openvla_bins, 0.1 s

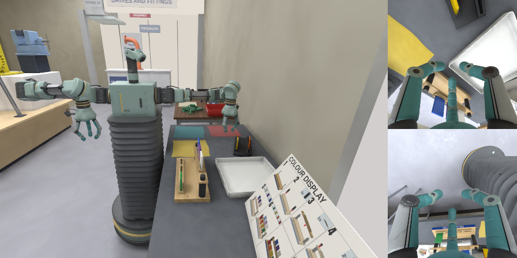R -519 36 941, -1 93 37, 56 -30 77, 44, tips 0 -30 146, 26 15 147, -26 15 146. L 206 -1 1128, -2 93 36, 99 8 -14, 34, tips 0 25 147, 22 -13 146, -21 -12 147. Base. Camera 617, 1 -93 -37

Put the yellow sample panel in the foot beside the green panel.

128 128 128 128 128 128 79 128 128 128 128 128 128 128 128 128 139 128 142 128 130 130 60 128 128 128 128 128 128 128 128 128 128 128 128
